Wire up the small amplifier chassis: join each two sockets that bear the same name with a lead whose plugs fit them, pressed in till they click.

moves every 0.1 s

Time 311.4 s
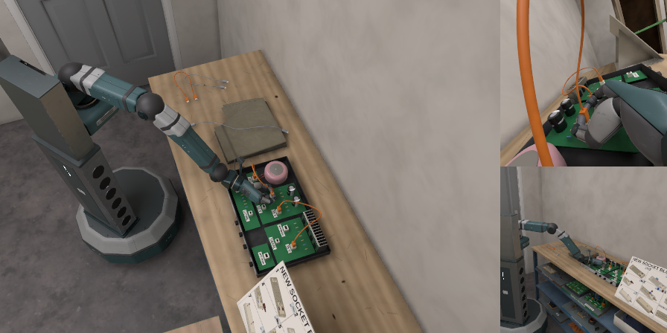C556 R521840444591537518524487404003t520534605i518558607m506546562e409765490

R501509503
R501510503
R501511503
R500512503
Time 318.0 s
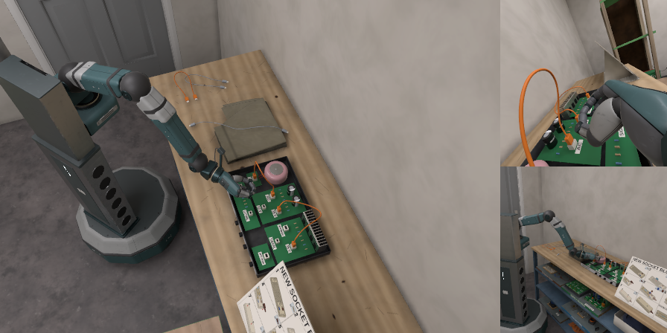C556 R499821441592538512517488402000t517540606i519551608m507543570e401736488

R470456495500503500500
R482457497500502500500m500500499
R492460499t500502499i500498499
R498471500
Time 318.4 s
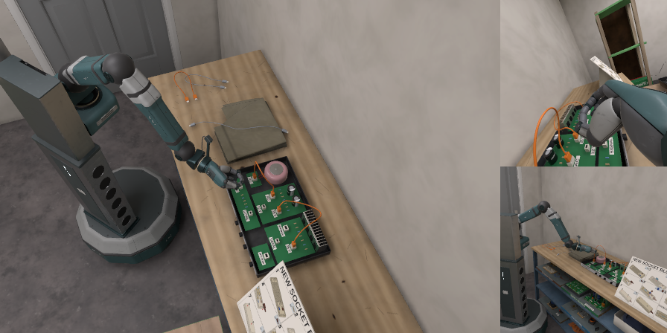C556 R490803439592538509514488402000t517540606i519551608m507543569e392719491

R500482501
R501492500i501499499
R500497500
R500499500
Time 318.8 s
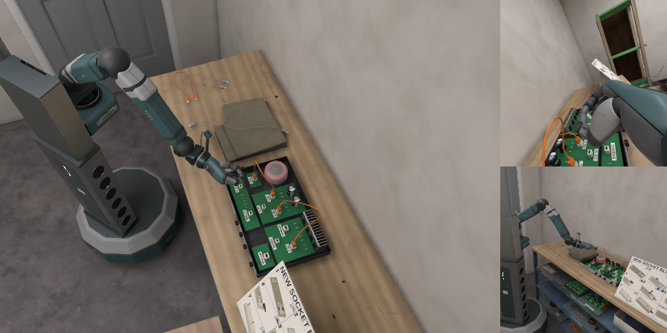C556 R490798439592538509514488402000t517540606i520551608m507543569e390716492

hold
R500500501t501501499
R498498505499499501500t500497500i499503500m500500501
R495496512498498503500t500490502i498512500m499500504
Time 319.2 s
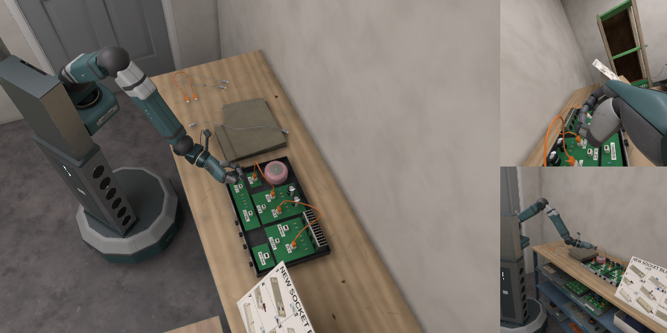C556 R490798441592539509515487402000t518538606i520553608m507543569e390715492

R491493523497496506500t499486501i498517500m499500505
R487489533496494509500t500487501i498515500m500500504
R483486543494492511500
R481484549493490512500t500498499i499502500
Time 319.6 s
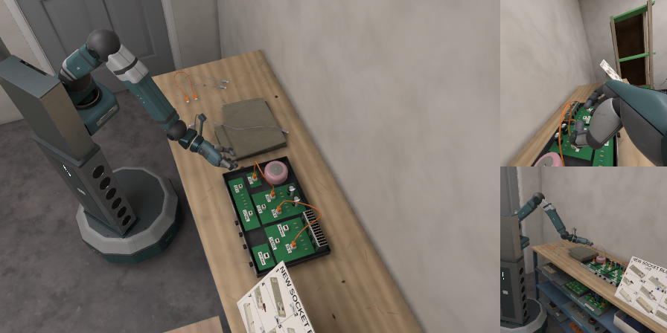C556 R483793456584552514526482405017t517524607i517570608m506543574e384705499

R481485552493489512500t500500499
R481487554493488512500
R481490555492487512500
R480492556492486512500
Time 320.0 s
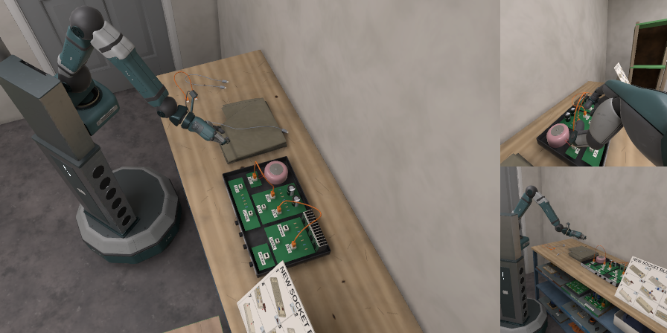C556 R475789475573566520543478412016t517525606i517569608m507543574e373694511

R480495556491485512500
R481497556491484512500
R481498556491483512500
R481499557491482511500
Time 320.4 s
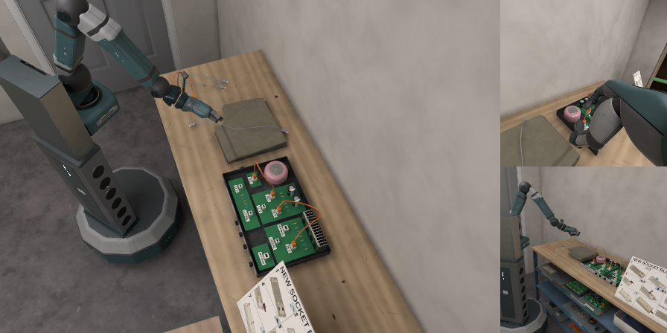C556 R464788501553581524568477430016t517525606i517569608m507543574e361687520

R481499557491482511500
R481499557491481510500
R481499558491480510500
R480500559490479509500
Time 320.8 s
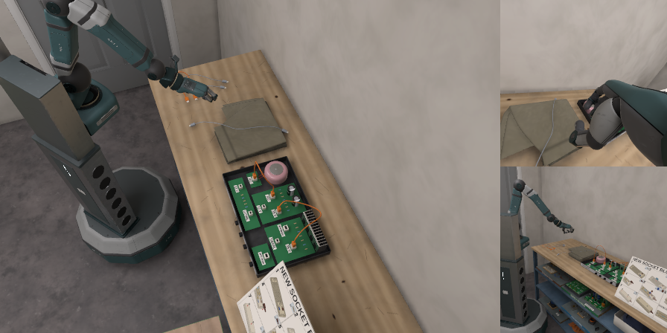C556 R455788524533591524587480456016t517525606i517569608m507543574e351684526

R480504558490478509500
R481510557490478508500
R482520555491478507500
R483529551492479506500
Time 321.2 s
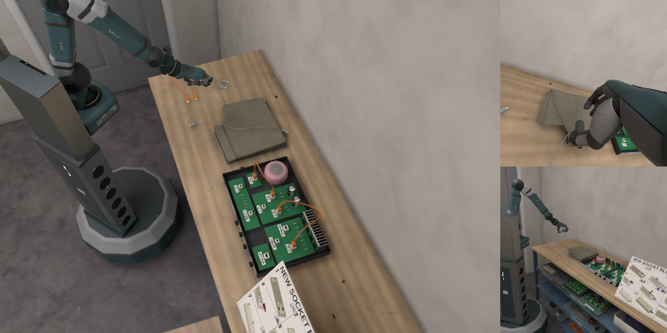C556 R446794546516597518598486488016t517525606i517569608m507543574e348683530

R485537546493481505500
R486542542493482504500
R486545539493483504500
R486546538494484504500
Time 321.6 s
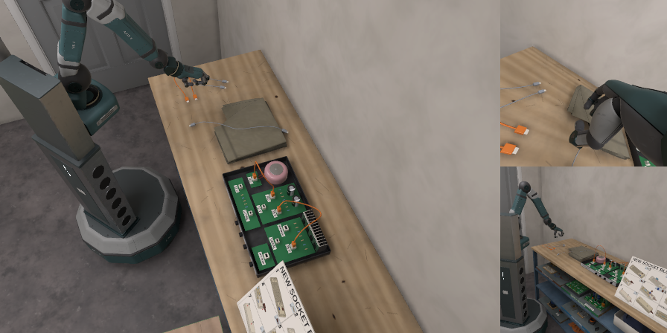C556 R440812562506599510598492515016t517525606i517569608m507543574e361687536

R486546538494484503500
R487545537494484503500
R488541533495486502500
R489535528496488502500
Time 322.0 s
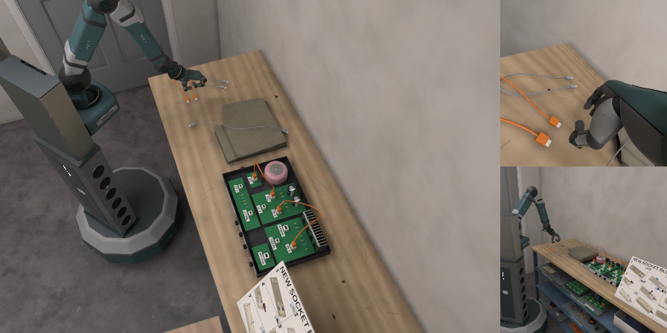C556 R435829574501600503594498535016t517525606i517569608m507543574e376696546

R492524520497491501500
R494514513498494501500
R497506507
hold
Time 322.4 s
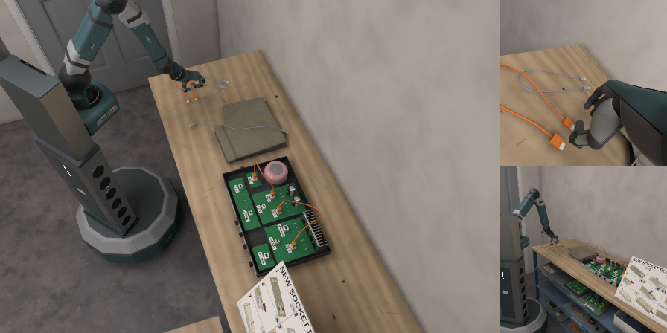C556 R432836580500600499590501544016t517525606i517569608m507543574e381701551

hold
hold
R500504500
R501510500501501500500
R502518500502503500500
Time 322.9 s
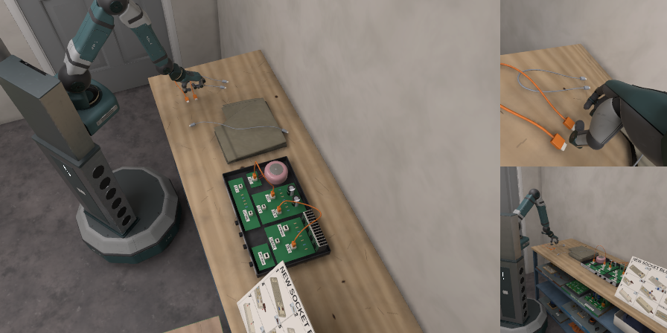C556 R432838580500600500590500543016t517525606i517569608m507543574e383702552

R502523500502503501500
R502523500502503501500
R502520501
R504513502
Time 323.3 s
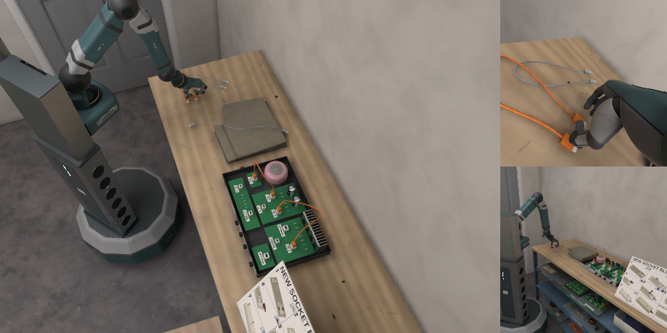C556 R433848580499600502592500539016t517525606i517569608m507543574e390710555

R507506503
R508502503
R509502503
R507504503
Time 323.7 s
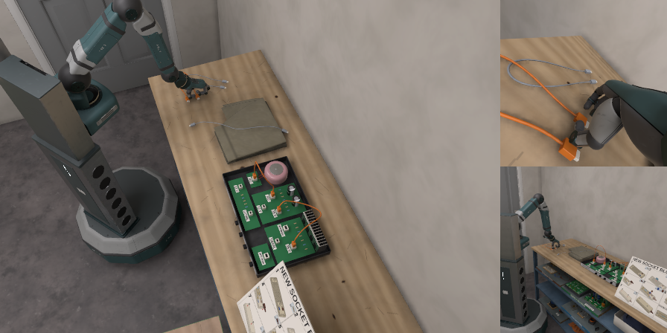C556 R437850582499600502592500539016t517525606i517569608m507543574e392712556

R503505502
R501504500
hold
hold
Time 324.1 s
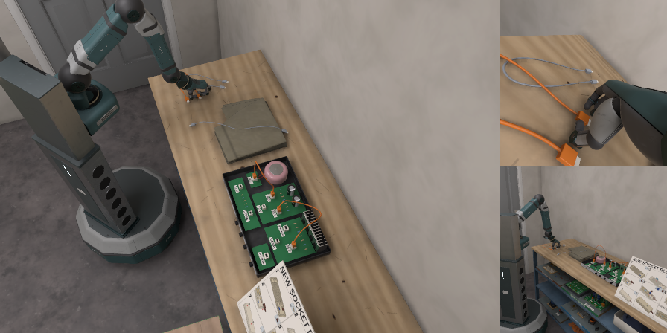C556 R438851582499600502592500539016t517525606i517568607m507543574e393713557

Ri500501500
hold
Rt500505500i500496500
R500500500
Ri500496500
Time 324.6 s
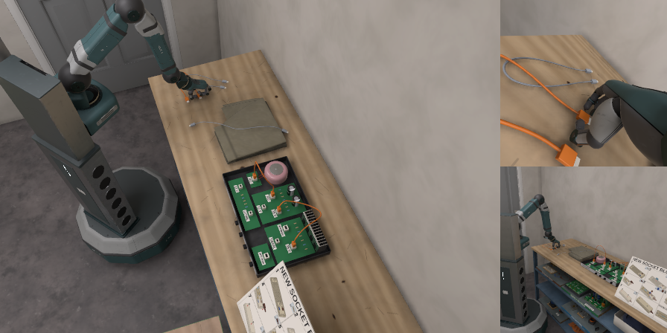C556 R438851582499600502592500539013t517527606i517567607m507543574e393713557

Ri500495500
Rt500501500
Rt500502500
Rt500503500i500498500
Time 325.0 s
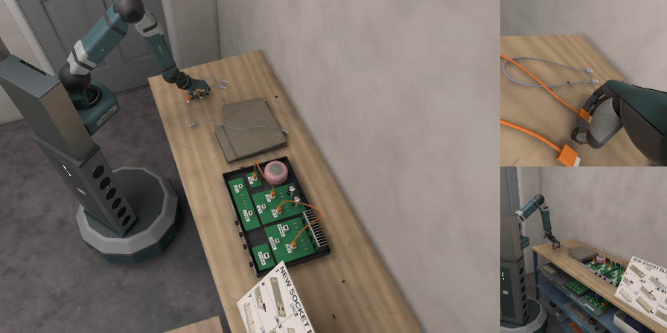C556 R438851582499600502592500539007t517530606i518562607m507543574e393713557

Rt500499500i500499500
Rt501502499i501497499m500500499
Rt501504498i501494498m500500497
Rt501506497i501494497
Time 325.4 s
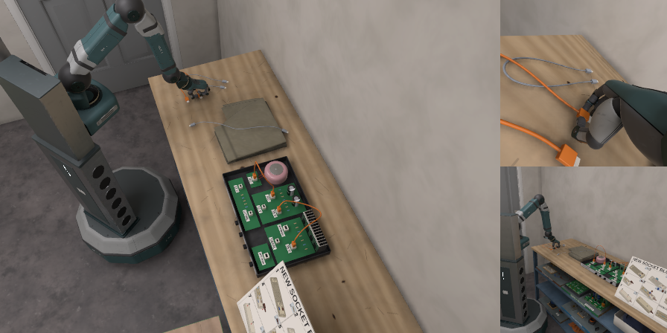C556 R438851582499600502592500539004t518532606i518560607m507543572e393713557

Rt500506498i501494498m500500497
Rt500505498m500500497
R500500500499498499500m500500497
R499500500497495498500t500503499i501495498m500500497
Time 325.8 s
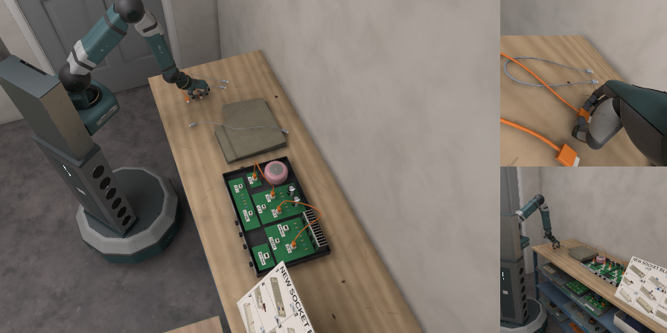C556 R438851582500600501591499541004t518533606i519560608m507543568e393713557

R498500500494491497500t499502499i500496498m500500497
R497500500492487495500t499501500i500497499m500500497
R498500500491485495500t499500500m500501499
R499500500491486495500i500498499m500501501
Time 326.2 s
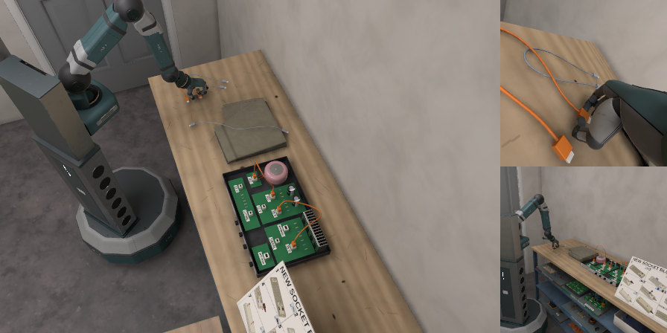C556 R437851582508599490581500558005t518532607i518560608m507544566e392713557

R499501500494489495500m500500503
R499501500495492496500m500500503
R499501500495491496500t499500500m500500503
R499501500494490495500
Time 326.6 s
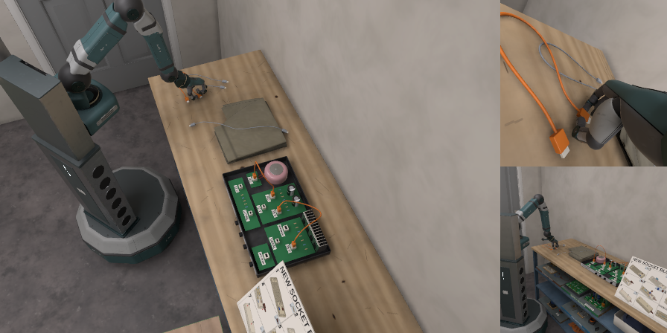C556 R437851581517597484572499569005t518532607i518560608m507544569e392713558

R500501500495490495500t500500499m500500502
R500501500495492495500t500501499
R499501500495491494500m499500500
R499501500495491493500t500502499i501497499m500500498
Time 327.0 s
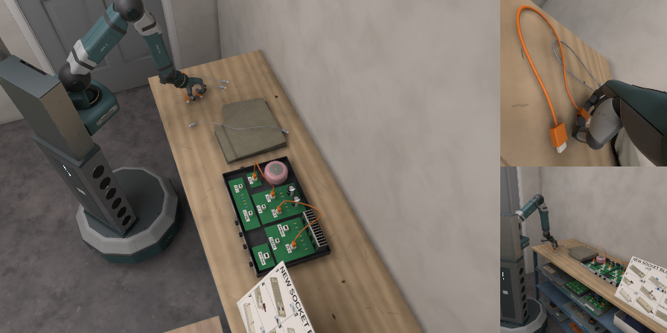C556 R437850581528594479562499579005t518532606i518560607m506544570e392714559

R499501500495492494500t500502499i501496499m500500497
R500501500496493495500t500502499m500500497
R500501500496492494500m500500497
R500501500495491492500i500497499
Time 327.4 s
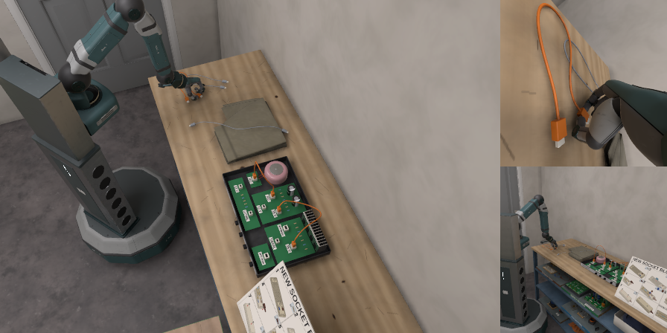C556 R438850581539589477552499585004t518533606i519560608m506544566e392715560

R500501500495492493500t499501499m500501500
R500501500496493494500t499500500i500498499m500500502
R500501500497493492500m500500503
R499501500496493491500
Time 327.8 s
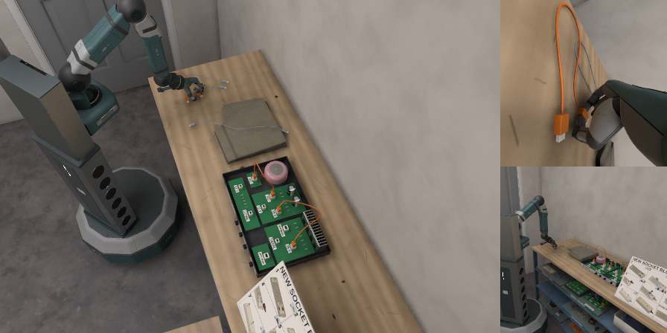C556 R438850582551583477542499591005t518532606i518560608m506544568e393716561

R499501500496493492500m500500502
R500501500497495493500
R500501500497495492500
R500501500497494490500
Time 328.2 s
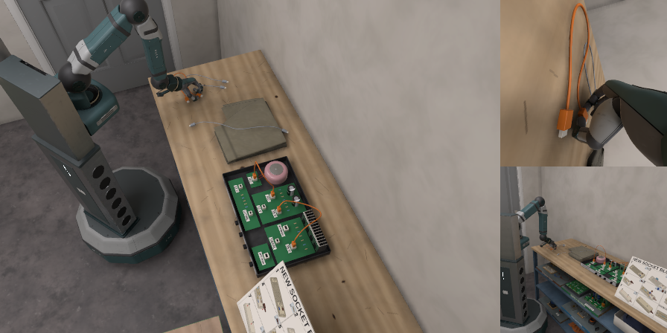C556 R438850582563575478534500594005t517532606i518560607m506544569e394719563

R500501500497494491500
R500501500497495492500
R500501500497495490500m500500499
R499501500497495488500
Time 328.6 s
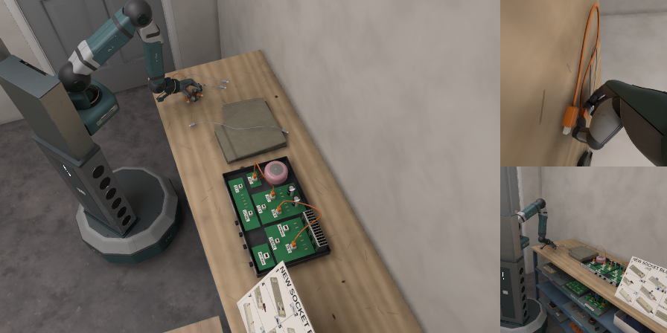C556 R439849582574564480526500597005t517532606i518560607m506544569e397723565

R500501500498496490500
R500501500498497493500
R500501500499498496500
R500500500
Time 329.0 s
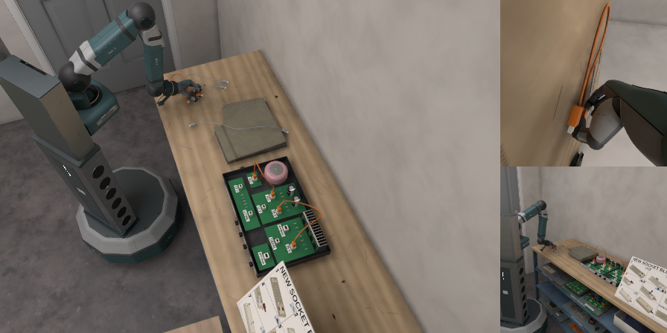C556 R439849582580557482522500598005t517532606i518560607m506544568e398728566

hold
hold
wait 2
R500501500
hold
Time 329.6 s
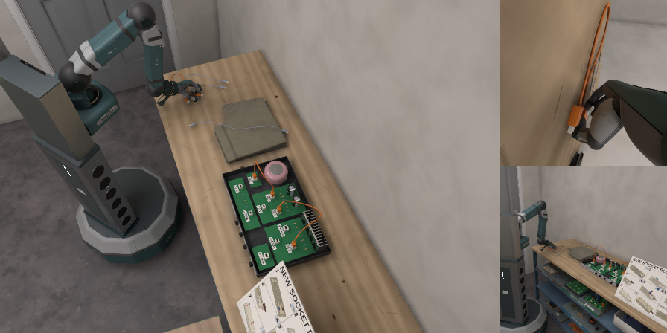C556 R439849582580557482522500598005t517532606i518560607m506544568e398728566

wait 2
Ri500499500
Rt500499500i500501500
Rt500496501i500503500
Rt500496501i500504500
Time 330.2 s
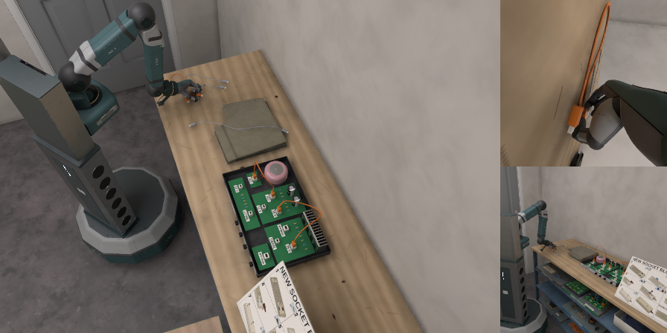C556 R439849582580557482522500598006t517531606i518561607m506544568e398728566

Rt500497500
hold
Ri499501500
Rt500499500
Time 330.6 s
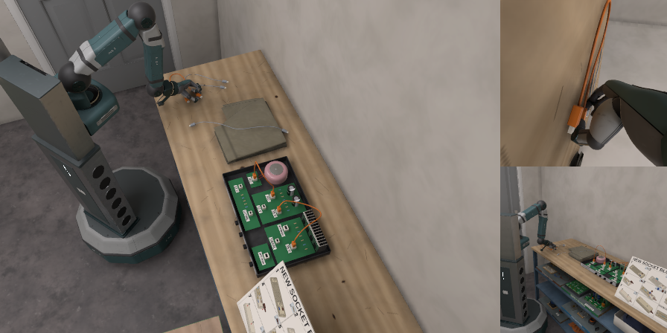C556 R439849582580557482522500598010t516528606i518563607m506544568e399728566

hold
hold
hold
Ri500501500
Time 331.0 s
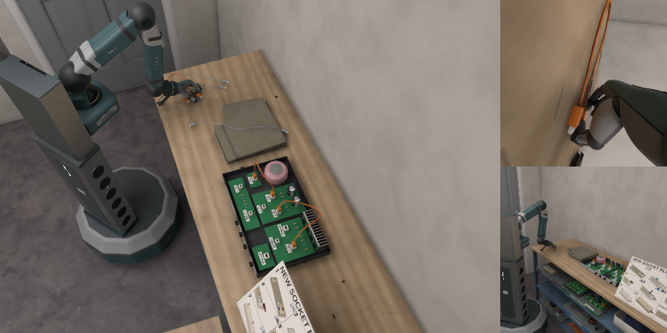C556 R439849582580557482522500598011t516528606i518564607m506544568e399728566

R500500500501502505500t501505500i500496500m500500506
R501500501504506514500
R501500502504507515500
R500501501502504509500t501501499i500498499
